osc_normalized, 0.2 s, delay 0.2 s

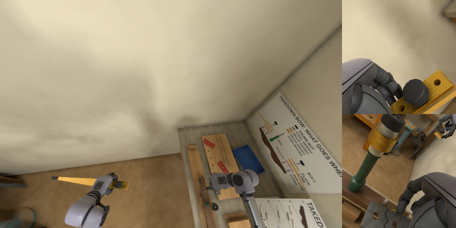R 258 -256 127, 0 -1 -100, -8 100 -1, 18, tips 15 23 109, 23 68 110, 5 44 64, -12 42 57, -28 39 52. L 262 322 173, 0 0 -100, -100 8 0, 33, tips 14 -24 124, 23 -71 125, 5 -71 125, -12 -43 56, -28 -40 51. Base. Head 0 58. Camera 229 0 968, 53 0 -85, 0 -100 0

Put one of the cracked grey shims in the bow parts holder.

[0.074, -0.208, -0.156, 0.000, 0.001, 0.152, 0.94, 0.000, 0.000, 0.000, 0.000, 0.000, 0.000, 0.000, 0.000, 0.000, 0.000, 0.000, 0.000, 0.000, 0.000, 0.000, 0.000, 0.000, 0.000, 0.000, 0.000, 0.000, 0.63, 0.000, 0.000, 0.000, 0.000, 0.000, 0.000, 0.000, 0.000, 0.000, 0.000, 0.000, 0.000, 0.000, 0.000, 0.000, 0.000, 0.000, 0.000, 0.000, 0.000]
